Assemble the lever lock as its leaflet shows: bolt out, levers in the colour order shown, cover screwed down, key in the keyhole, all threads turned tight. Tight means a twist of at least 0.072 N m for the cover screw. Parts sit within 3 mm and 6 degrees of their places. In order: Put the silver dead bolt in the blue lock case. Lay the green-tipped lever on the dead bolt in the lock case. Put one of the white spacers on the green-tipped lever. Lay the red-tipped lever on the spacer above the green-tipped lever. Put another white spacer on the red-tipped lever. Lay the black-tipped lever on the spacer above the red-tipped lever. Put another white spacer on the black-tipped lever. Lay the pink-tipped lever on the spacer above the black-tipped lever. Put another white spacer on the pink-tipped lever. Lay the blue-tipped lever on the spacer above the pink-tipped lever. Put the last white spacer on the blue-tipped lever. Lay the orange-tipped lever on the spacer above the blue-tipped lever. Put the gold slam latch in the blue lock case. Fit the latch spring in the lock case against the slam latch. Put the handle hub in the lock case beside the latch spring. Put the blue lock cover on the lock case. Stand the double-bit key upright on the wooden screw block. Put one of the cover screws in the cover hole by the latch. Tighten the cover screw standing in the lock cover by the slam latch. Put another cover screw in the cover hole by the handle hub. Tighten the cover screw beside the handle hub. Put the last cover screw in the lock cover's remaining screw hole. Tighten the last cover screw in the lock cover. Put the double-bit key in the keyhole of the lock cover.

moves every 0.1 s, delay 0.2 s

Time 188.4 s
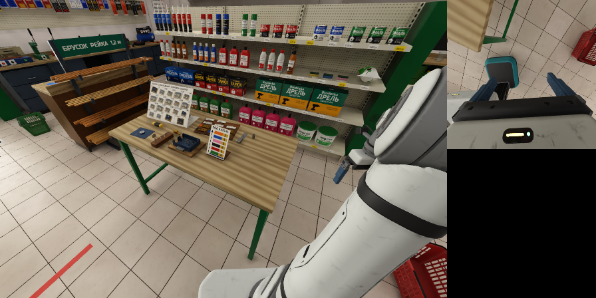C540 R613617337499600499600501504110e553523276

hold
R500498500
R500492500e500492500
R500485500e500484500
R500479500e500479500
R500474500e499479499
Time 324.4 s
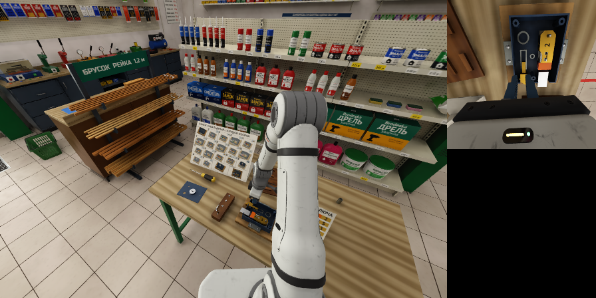C540 R540687366499600500458500409017e539545325

R490462550501462500500
R490462549501461500500
R490463549500460499503
R490463550500460499500
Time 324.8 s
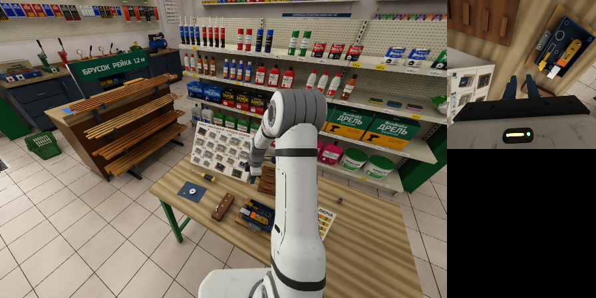C540 R536670386499600500512500401020e536543323

R490462550500459500500
R489462549501457500500
R489462549501456500500
R490463549501455500500
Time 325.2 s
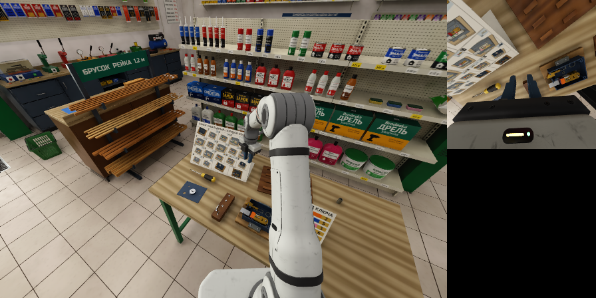C540 R531654407500600499567500425023e534547327

R491464548500457499500
R491467544500465499500
R492472539501474500500
R494484528501486500500
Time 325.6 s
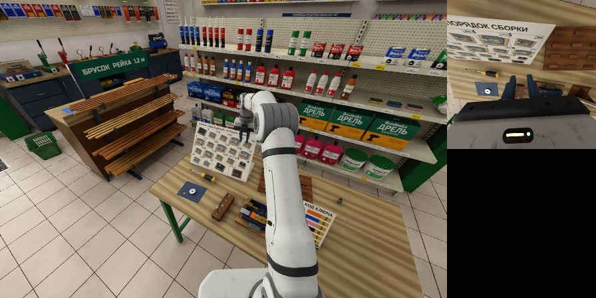C540 R527638428500600499598500480023e532557336

R497495518
R498500509
R499501503500500500500
hold
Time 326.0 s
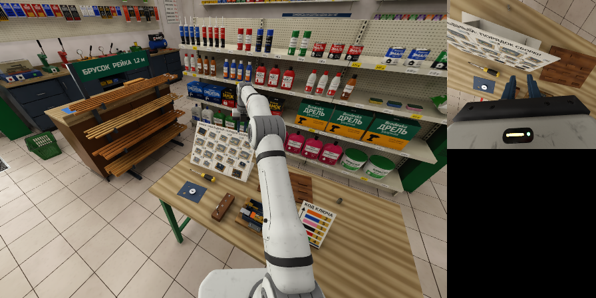C540 R525632439500600500600500498023e530570345

hold
hold
B503500500
B509500500
B516500501
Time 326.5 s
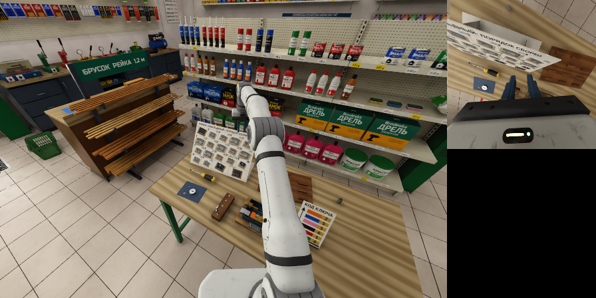C540 R525632439500600500600500498023e530572346

B522500501
B527500502
B532500503
B537500504
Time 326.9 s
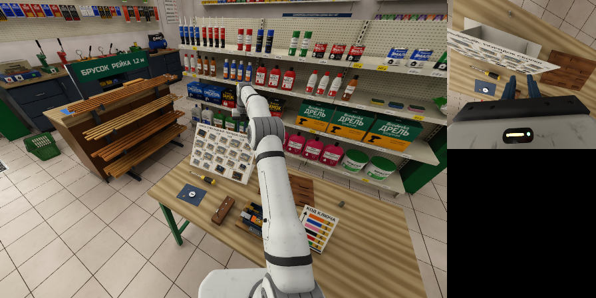C540 R525632439500600500600500498023e530572346

B540500505
B542501505
B544501506
B544501504
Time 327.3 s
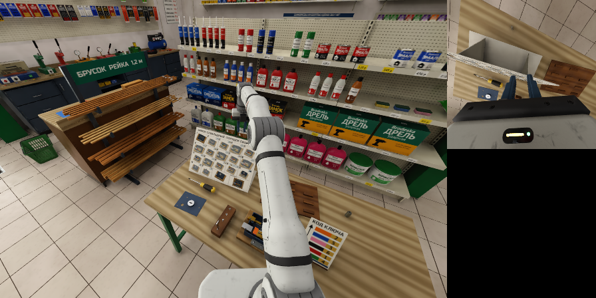C540 R525632439500600500600500498023e530572346

B542502502
B540502501
B537502499
B533502497
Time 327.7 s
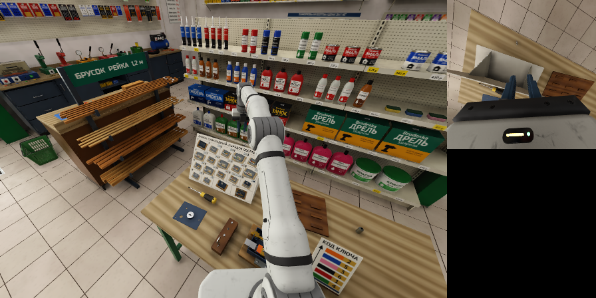C540 R525632439500600500600500498023e530572346

B528502496
B523503495
B516503495
B509503495
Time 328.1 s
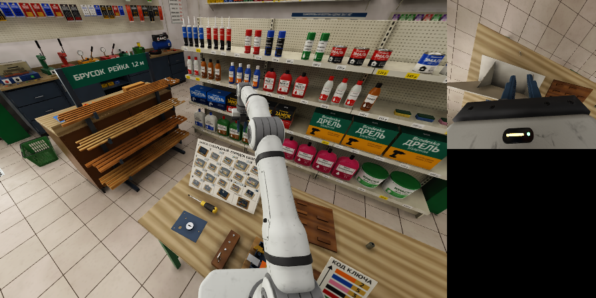C540 R525632439500600500600500498023e530572346

hold
hold
hold
hold
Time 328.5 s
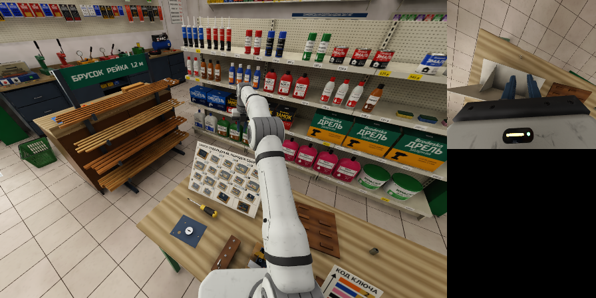C540 R525632439500600500600500498023e530572346

hold
hold
R500511499 B500500500
R501524499
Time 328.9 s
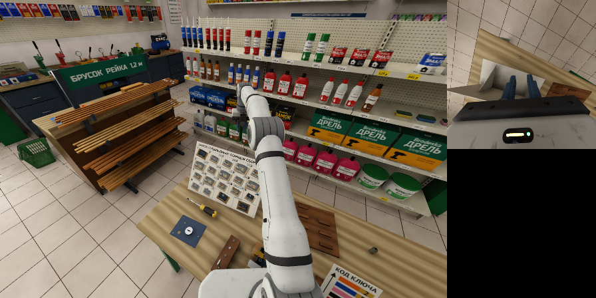C540 R525632439500600500600500498023e530572346

R501538499500499500500
R501548499
R501556499500499500500
R501559499500499500500
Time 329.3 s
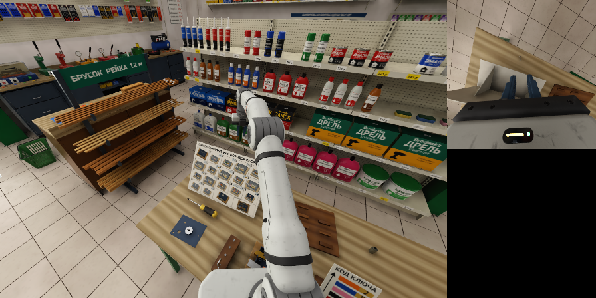C540 R525642439500600500600500499023e530572347

R501560499
R501559498501499500500
R500555497
R500548496500499500500
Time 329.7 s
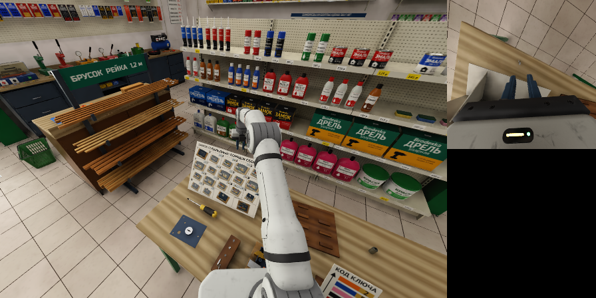C540 R525667439500600499600500500023e530580350

R498541495
R497535494
R497527493
R497521494
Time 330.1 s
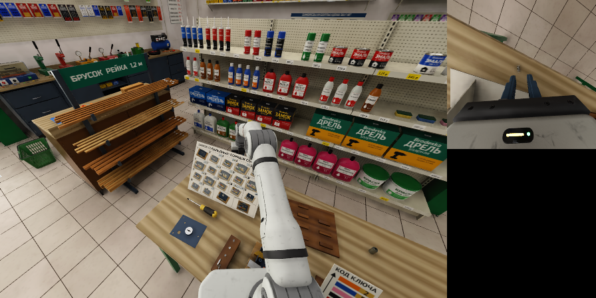C540 R525688437500600499600500501023e530588354

R498515496
R500511498
R500506500
R500503500
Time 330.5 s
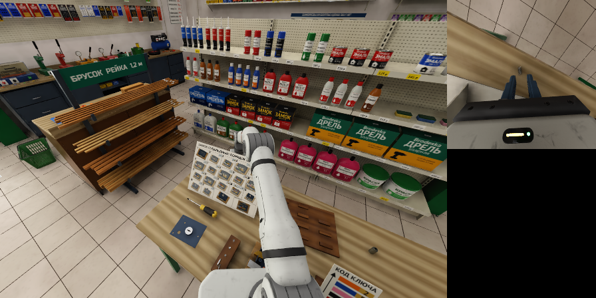C540 R524698435500600500600500501023e529592355

R500501500
hold
hold
hold
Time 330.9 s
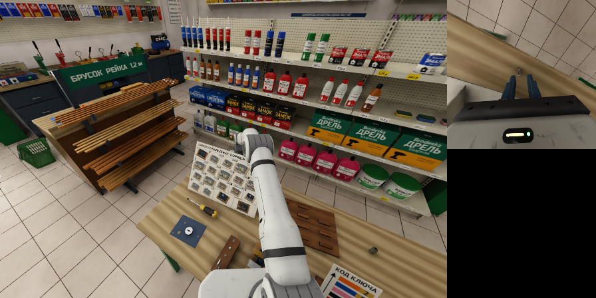C540 R524700435500600500600500501023e529593355

hold
R498509502
R497518503
R497519502
R499513501
R500507500
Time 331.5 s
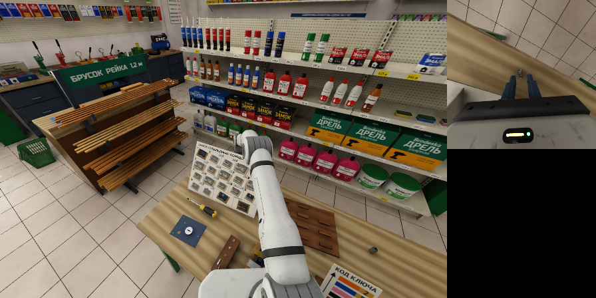C540 R523704435500600500600500501023e528597356

R500503500
R500501500
R500500500500500500496
hold
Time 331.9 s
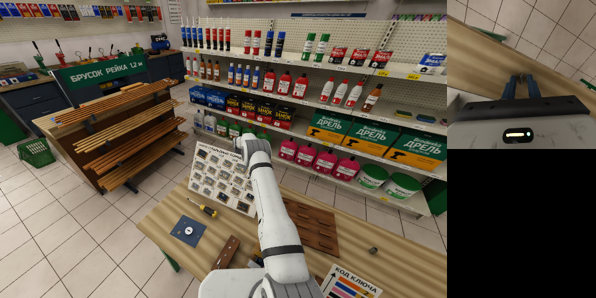C540 R523708436500600500600500501023e528600357

hold
R500500499
hold
R500499500500500500496
hold
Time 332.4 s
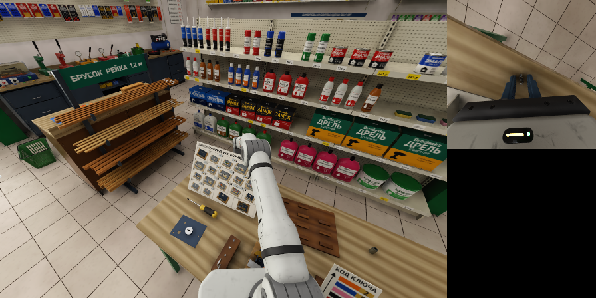C540 R523708436500600500600500501020e528600357

R500500500500500500496
hold
R500500499500500500497
hold
